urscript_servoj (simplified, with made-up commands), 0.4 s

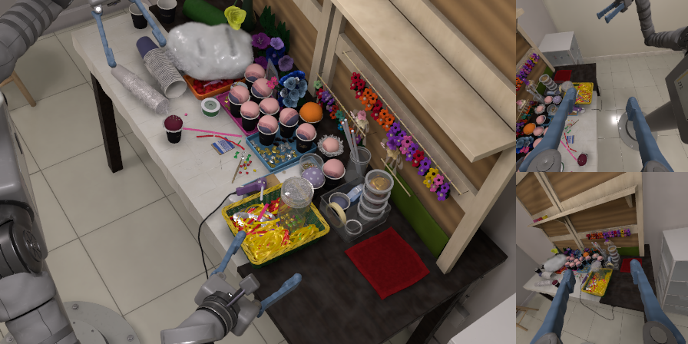R joints 16 53 39 119 -117 102 -34, 478 -417 1231, 77 55 -33, 52 -84 -17, 112. L joints 81 51 -30 120 -96 105 -48, 395 126 1300, 17 -75 -64, -98 -4 -20, 102. Camera 182 -908 2234, 28 54 -79, 92 -38 7
right: servoj([0.2709, 0.9238, 0.6743, 2.0765, -2.0360, 1.7751, -0.5979])
right: rq_move(25)
left: servoj([1.4064, 0.8956, -0.5170, 2.0997, -1.6777, 1.8389, -0.8430])
left: rq_move(45)

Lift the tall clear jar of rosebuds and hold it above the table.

right: servoj([0.2680, 0.7793, 0.4362, 2.0292, -2.0388, 1.6168, -0.7742])
left: servoj([1.5787, 0.8858, -0.8101, 1.8914, -1.7597, 2.1063, -1.3506])
